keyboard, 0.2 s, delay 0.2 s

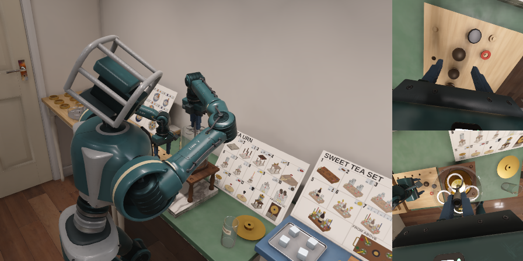R 39 545 1120, 10 99 11, 73 0 -68, 18. L -121 822 1311, 0 100 0, -73 0 -69, 68. Base. Camera 907, 3 45 89, 100 -7 0

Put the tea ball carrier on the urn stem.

R> d1 f20 x18
